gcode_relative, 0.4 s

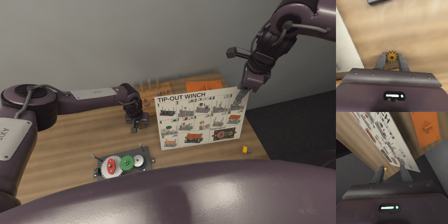R 408 -335 1173, 0 0 -100, 86 -51 0, 44. L 484 76 864, 0 0 -100, 23 97 0, 33. Base. Head -10 60. Camera 122 -14 1613, 49 -9 -87, -17 -98 0

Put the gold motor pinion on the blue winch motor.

T2 G91 G1 X-25.4 Y30.2 Z53.0 A0.2 B0.1 C-8.4 S0.1
